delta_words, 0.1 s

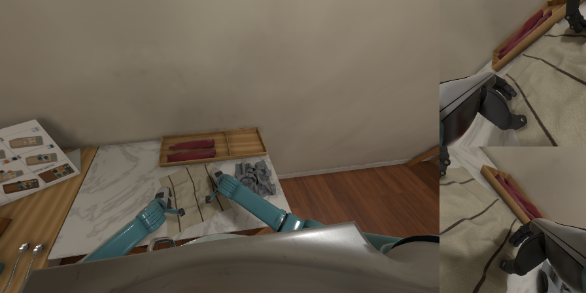R -16 688 298, -1 100 1, -35 -2 94, 43, tips 15 19 124, 21 77 125, 4 78 125. L -231 688 210, 0 100 2, 32 1 -95, 48, tips 15 -15 124, 21 -77 125, 4 -79 125. Base. Camera 1543, 0 79 61, 100 0 0

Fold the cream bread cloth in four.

R right 0 tipaway 0 open 6t500494501i500501500m500500500 L right 0 tipaway 0 open 5t500504500i500499500m500500500 B500500500
